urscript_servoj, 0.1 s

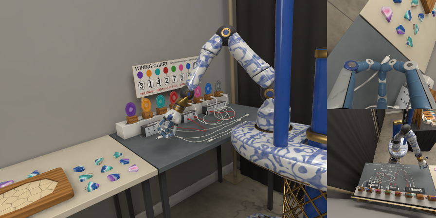R joints -14 33 31 120 -27 -1 56, 414 389 914, 23 54 -81, 95 5 30, 1, tips 0 -9 133, 6 3 130, -7 7 133. Torso joints 543. Base. Camera -491 943 1347, 81 -52 -26, -56 -82 -11
servoj([-0.2519, 0.5768, 0.5443, 2.1028, -0.4713, -0.0245, 0.9720])
rq_move(254)
set_thumb([0.000, -0.009, 0.133])
set_index([0.006, 0.003, 0.130])
set_middle([-0.007, 0.007, 0.133])
set_torso([0.543])
set_base([0.000, 0.000, 0.0000])

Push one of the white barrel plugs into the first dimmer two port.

servoj([-0.4780, 0.4850, 0.2607, 2.1045, -0.3023, -0.0662, 1.0766])
rq_move(255)
set_thumb([0.000, 0.003, 0.123])
set_index([-0.005, -0.003, 0.121])
set_middle([0.009, -0.005, 0.118])
set_base([0.000, 0.000, -0.0001])
